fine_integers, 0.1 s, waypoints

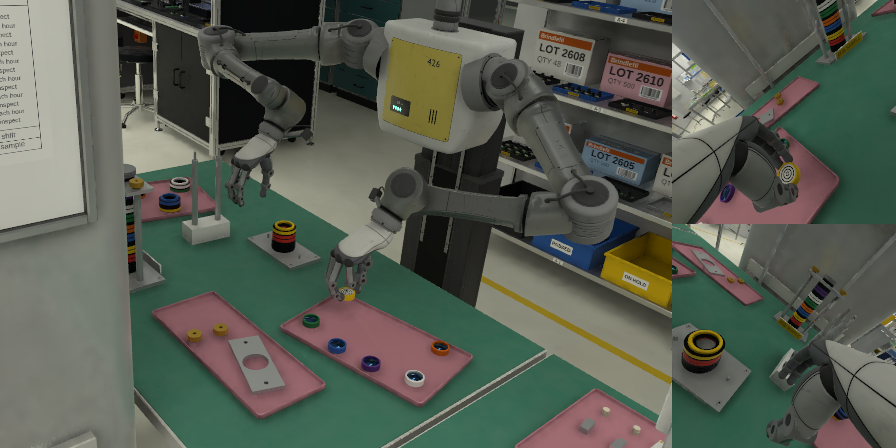R 496 -179 86, 0 0 -100, 100 -2 0, 60, tips 12 12 134, 26 88 136, 6 89 136, -11 43 71. L 585 234 55, 0 0 -100, -98 17 0, 28, tips 15 -28 134, 26 -71 135, 7 -72 135, -11 -44 63. Base. Camera 1483 1000 755, -67 -61 -43, -70 71 9
49561,-17913,8592,22421,21966,-2,6003,1231,1245,13425,2568,8848,13566,649,8889,13582,-1055,4330,7096,58533,23383,5467,20196,-24047,62,2751,1477,-2757,13429,2580,-7093,13519,710,-7163,13514,-1074,-4440,6266,0,0,0

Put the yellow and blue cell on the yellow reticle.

50928,-25327,7775,22775,21620,-3,6092,1203,1191,13422,2567,8829,13566,646,8905,13583,-1057,4368,7027,56508,15694,7296,20248,-23970,93,1199,1577,-4153,13067,2479,-6342,13367,608,-6567,13339,-1075,-4605,6078,14,-15,-3
